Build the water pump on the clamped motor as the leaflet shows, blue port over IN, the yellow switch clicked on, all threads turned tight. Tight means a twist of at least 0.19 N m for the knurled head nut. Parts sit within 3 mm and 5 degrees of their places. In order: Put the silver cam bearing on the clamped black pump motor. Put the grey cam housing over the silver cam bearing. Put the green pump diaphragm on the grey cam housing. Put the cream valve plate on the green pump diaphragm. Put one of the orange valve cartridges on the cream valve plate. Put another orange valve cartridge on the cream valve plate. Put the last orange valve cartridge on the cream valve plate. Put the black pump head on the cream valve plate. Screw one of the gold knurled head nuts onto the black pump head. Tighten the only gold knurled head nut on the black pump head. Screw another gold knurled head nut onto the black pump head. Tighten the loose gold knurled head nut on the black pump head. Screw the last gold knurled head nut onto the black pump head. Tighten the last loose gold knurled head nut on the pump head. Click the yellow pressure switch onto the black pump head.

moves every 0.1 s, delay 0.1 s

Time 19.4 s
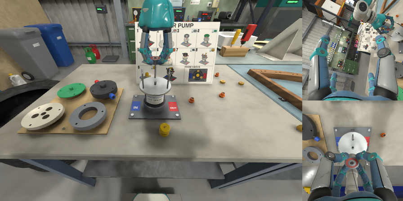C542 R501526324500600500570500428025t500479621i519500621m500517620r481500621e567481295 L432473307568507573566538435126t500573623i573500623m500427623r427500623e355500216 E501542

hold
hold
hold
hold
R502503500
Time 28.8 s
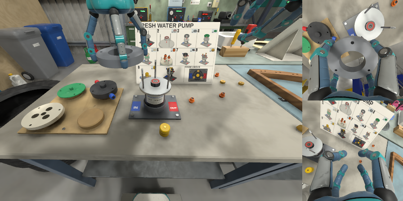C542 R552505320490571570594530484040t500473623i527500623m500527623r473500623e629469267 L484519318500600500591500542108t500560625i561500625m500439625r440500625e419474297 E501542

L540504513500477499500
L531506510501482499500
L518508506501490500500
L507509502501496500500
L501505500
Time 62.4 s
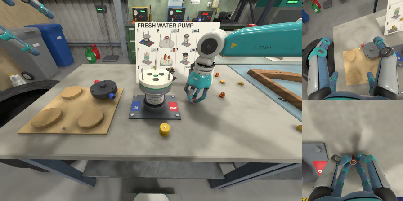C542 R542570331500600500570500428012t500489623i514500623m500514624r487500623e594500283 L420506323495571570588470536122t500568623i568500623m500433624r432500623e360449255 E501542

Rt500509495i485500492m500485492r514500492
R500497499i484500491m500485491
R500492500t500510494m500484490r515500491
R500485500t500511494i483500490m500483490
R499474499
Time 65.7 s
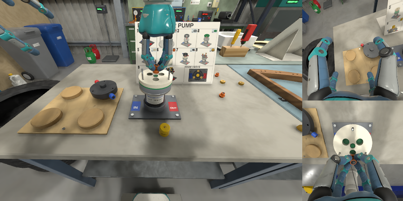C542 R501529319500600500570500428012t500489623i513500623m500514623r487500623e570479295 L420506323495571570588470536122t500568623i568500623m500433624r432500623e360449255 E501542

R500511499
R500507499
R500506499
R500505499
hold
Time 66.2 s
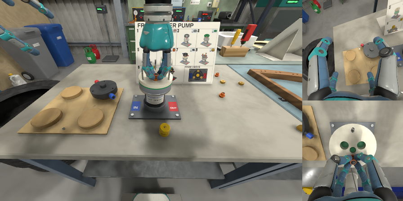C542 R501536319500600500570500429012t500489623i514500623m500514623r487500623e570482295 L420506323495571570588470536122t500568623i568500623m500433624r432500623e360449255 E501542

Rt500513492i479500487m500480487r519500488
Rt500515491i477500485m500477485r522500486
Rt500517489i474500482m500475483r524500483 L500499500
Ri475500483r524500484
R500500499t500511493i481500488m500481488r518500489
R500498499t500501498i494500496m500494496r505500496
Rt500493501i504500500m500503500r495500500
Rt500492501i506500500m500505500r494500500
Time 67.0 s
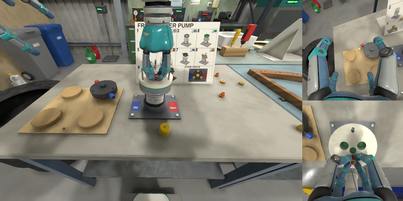C542 R501536319500600500570500429012t500489622i514500623m500514623r487500623e570482295 L420506323495571570588470536122t500568623i568500623m500433624r432500623e360449255 E501542

Rt500492501m500506500r493500501
R501497500t500497500m500503500r496500501
R501492500i501500500
R500485499t500501500
R501475499501500500500
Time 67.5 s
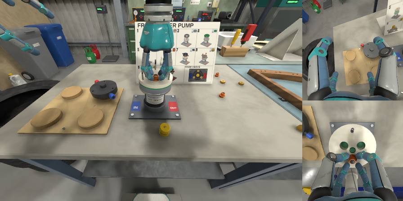C542 R501534319500600500570500429025t500480623i519500623m500519623r481500623e570481295 L420506323495571570588470536122t500568623i568500623m500433624r432500623e360449255 E501542

R505467500503499500500t500496500i505500500m500505500r496500500
R518471502508497502500
R531480505513495503500t500496500r496500500
R538488507516494503500
R540493508518493503500
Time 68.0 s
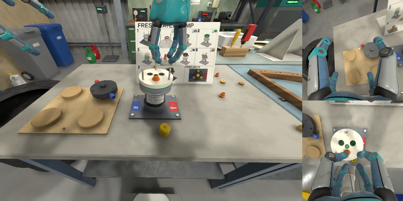C542 R511521321497599515573513433033t500477623i523500623m500523623r477500623e586474294 L420506323495571570588470536122t500568623i568500623m500433624r432500623e360449255 E501542

R540499507518493502500
R540503507518494501500
R540508508518494501500
R541513509517493501500
R543518510512493499500
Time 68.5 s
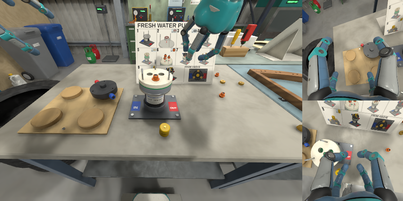C542 R533523326489588546580536452034t500476623i524500623m500524623r476500623e612476282 L420506323495571570588470536122t500568623i568500623m500433624r432500623e360449255 E501542

R544521510506493497500
R542522511498493495500
R540523512490493493500
R537522511486494493500
R534521510484494494500
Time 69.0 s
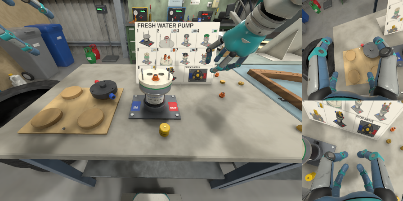C542 R554534332489588546588531463034t500476623i524500623m500524623r476500623e622476273 L420506323495571570588470536122t500568623i568500623m500433624r432500623e360449255 E501542

R533522510483494494500
R533522510483493494500
R533522510483493494500
R531522509483494494500
R525524506486495496500
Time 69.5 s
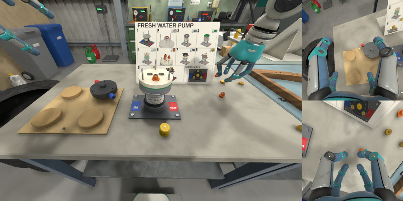C542 R574548338497599512594507468034t500476623i524500623m500524623r476500623e618477277 L420506323495571570588470536122t500568623i568500623m500433624r432500623e360449255 E501542

R517526504491496498500
R509522502496498498500
R503515500499499499500
R501507499
hold
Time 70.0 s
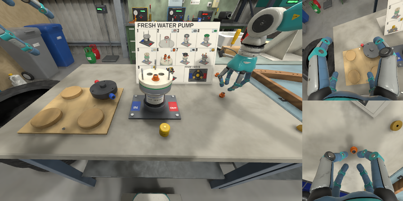C542 R581560340500600500596500473034t500476623i524500623m500524623r476500623e613483279 L420506323495571570588470536122t500568623i568500623m500433624r432500623e360449255 E501542

hold
hold
hold
R500504501
R501510502
R501515501
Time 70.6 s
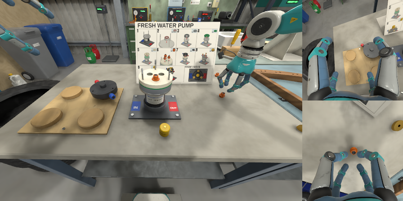C542 R581561340500600500596500472034t500476623i524500623m500524623r476500623e613483279 L420506323495571570588470536122t500568623i568500623m500433624r432500623e360449255 E501542

R501517501
R501515500
R500511499
R500506499
hold
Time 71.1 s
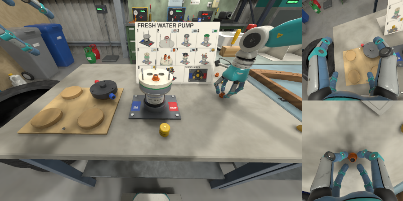C542 R581570341500600500596500472034t500476623i524500623m500524623r476500623e610489280 L420506323495571570588470536122t500568623i568500623m500433624r432500623e360449255 E501542

hold
Rt500504500i496500500m500497500r504500500
Rt500512500i488500500m500489500r512500500
Rt500512500r512500500
Rt500506500m500491500r506500500
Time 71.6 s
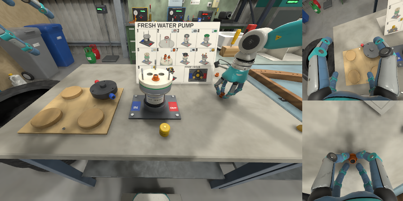C542 R581570341500600500596500472022t500483623i518500624m500519623r482500624e610489280 L420506323495571570588470536122t500568623i568500623m500433624r432500623e360449255 E501542

Rt500508496i488500494m500489495r512500494
Rt500516490i477500485m500477486r523500485
Rt500522485i470500477m500470477r531500477
Rt500518489i472500481m500475483r527500481
Rt500514492i477500486m500480488r522500486
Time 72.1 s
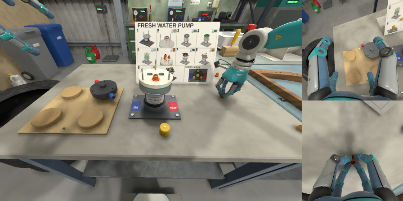C542 R581570341500600500596500472010t500489622i514500623m500512622r487500623e610489280 L420506323495571570588470536122t500568623i568500623m500433624r432500623e360449255 E501542

hold
hold
R500492500
R500485500
R498473499
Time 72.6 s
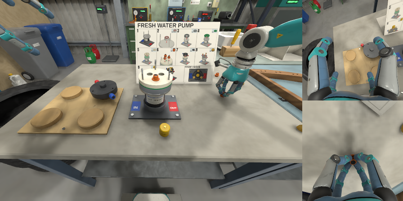C542 R581567341500600500596500472010t500489622i514500623m500512622r487500623e611487280 L420506323495571570588470536122t500568623i568500623m500433624r432500623e360449255 E501542

R493464498
R479463496t500513492i478500486m500481488r521500487
R466466493
R461468492
R460468492
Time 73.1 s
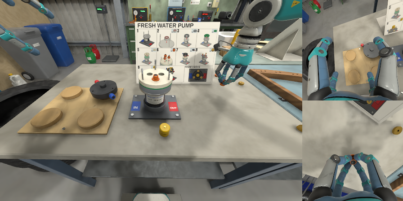C542 R569549338500600500596500472010t500489622i514500623m500512622r487500623e611478282 L420506323495571570588470536122t500568623i568500623m500433624r432500623e360449255 E501542

R460468492
R460468492
R460468492
R459469492
R459470492
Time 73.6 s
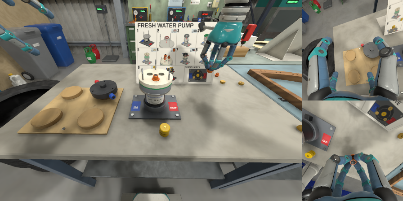C542 R549534335500600500596500472010t500489622i514500623m500512622r487500623e605472287 L420506323495571570588470536122t500568623i568500623m500433624r432500623e360449255 E501542

R458471492
R457474492
R456477491
R454481490
R453487490
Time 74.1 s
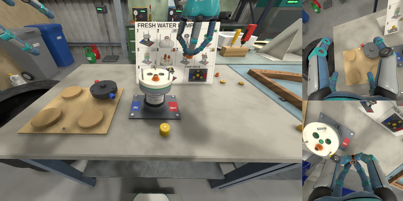C542 R522520330500600500596500473010t500489622i514500623m500512622r487500623e586465295 L420506323495571570588470536122t500568623i568500623m500433624r432500623e360449255 E501542

R457495491
R463502493
R477507496
R491509497501500501500
R499506498
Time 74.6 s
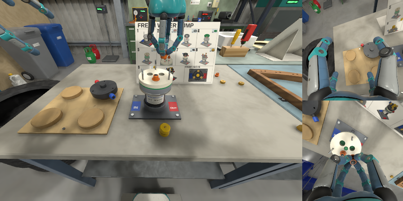C542 R506521327500600500596500472010t500489622i514500623m500512622r487500623e573466297 L420506323495571570588470536122t500568623i568500623m500433624r432500623e360449255 E501542

hold
hold
hold
hold
hold
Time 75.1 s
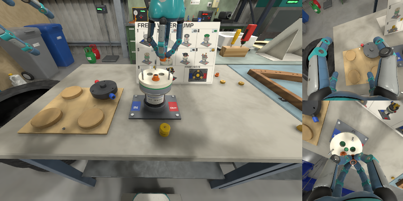C542 R506522327500600500596500472010t500489622i514500623m500512622r487500623e573467296 L420506323495571570588470536122t500568623i568500623m500433624r432500623e360449255 E501542

hold
R499503500
R499509501
R499516500
R500520500
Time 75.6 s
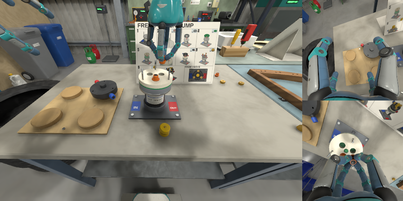C542 R506526327500600500596500472010t500489622i514500623m500512622r487500623e572469296 L420506323495571570588470536122t500568623i568500623m500433624r432500623e360449255 E501542

R500519499
R500515499
R500511499
R500508499
R500505499
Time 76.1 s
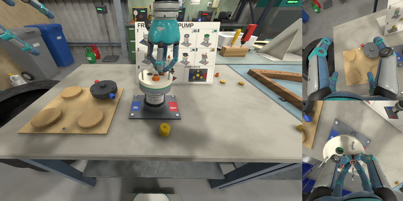C542 R506535327500600500596500473010t500489622i514500623m500512622r487500623e572474296 L420506323495571570588470536122t500568623i568500623m500433624r432500623e360449255 E501542

R500504499t500514491i477500485m500479486r522500486
R500502499t500513492i478500486m500481488r521500487
Rt500514491i477500485m500479487r522500486
Rt500517489i474500482m500476484r525500483
Rt500519487i471500479m500474481r528500480
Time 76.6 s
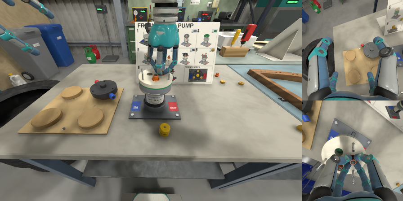C542 R506536327500600501596500472010t500489622i514500623m500512622r487500623e571474296 L420506323495571570588470536122t500568623i568500623m500433624r432500623e360449255 E501542

Rt500515491i476500485m500478486r523500486
R501499499t500505497i491500496m500492496r508500496
R501498499t500499500i501500500m500501500r499500500
Rt500498500i502500500m500502500r497500500
Rt500497500i504500500m500503500r496500500
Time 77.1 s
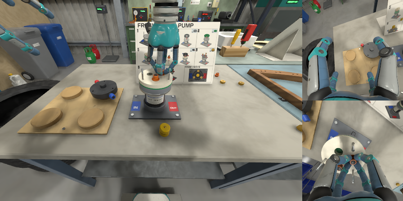C542 R506536327500600500596500473013t500487622i514500623m500514622r487500623e572474296 L420506323495571570588470536122t500568623i568500623m500433624r432500623e360449255 E501542

Rt500497500i504500500m500503500r496500500
R500498499
R500493499t500497500r498500500
R500485499m500502500r498500500
R500475500m500502501
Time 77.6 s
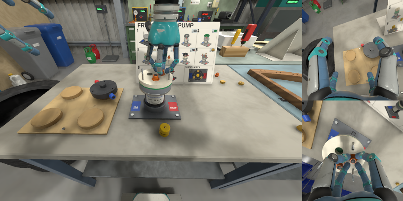C542 R506533327500600500596500472021t500483622i518500623m500517622r483500623e572473296 L420506323495571570588470536122t500568623i568500623m500433624r432500623e360449255 E501542

R501468500502499500500t500499501
R507469500507498502500t500499501
R512474500513496505500
R515479500516495506500
R516481501517495505500
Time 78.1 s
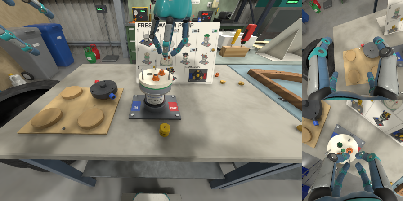C542 R511519328493598517597510479024t500482623i518500623m500519623r482500623e583464295 L420506323495571570588470536122t500568623i568500623m500433624r432500623e360449255 E501542

R515482501516495505500
R515483501516495505500
R517484501517496504500
R518484501517496504500
R517484502517496504500
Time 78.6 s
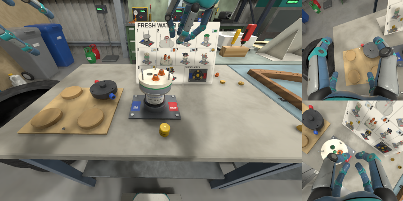C542 R519510330482587546597524493024t500482623i518500623m500519623r482500623e600461290 L420506323495571570588470536122t500568623i568500623m500433624r432500623e360449255 E501542

R515486502516496503500
R512489501513497502500
R508492500509498501500
R504495499
R501498499
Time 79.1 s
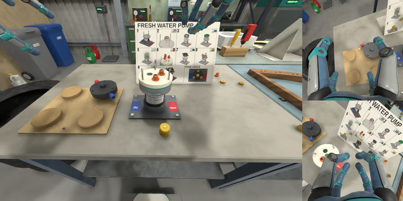C542 R525505331477575562596528503024t500482623i518500623m500519623r482500623e608461285 L420506323495571570588470536122t500568623i568500623m500433624r432500623e360449255 E501542

hold
hold
B500500502
B499500510
B497500521
L499498497 B496500533
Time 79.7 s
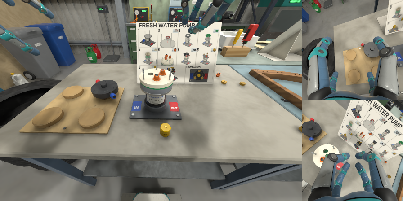C542 R525505331477575562596528503024t500482623i518500623m500519623r482500623e609461284 L420506323495571570588470536122t500568623i568500623m500433624r432500623e360449255 E501542

R499498498 B495501543
L499499499 B494503551
B492504560
R499499500 B492505569
L499498498 B492507577
